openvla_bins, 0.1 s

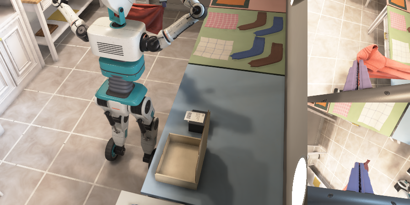R 70 -644 2054, 11 26 96, 4 96 -26, 2. L -275 -705 2181, 41 35 84, 91 -24 -35, 4. Base. Camera 1452, -7 -72 -69

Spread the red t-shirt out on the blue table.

128 129 127 128 128 128 0 128 128 128 128 128 128 0 134 128 119
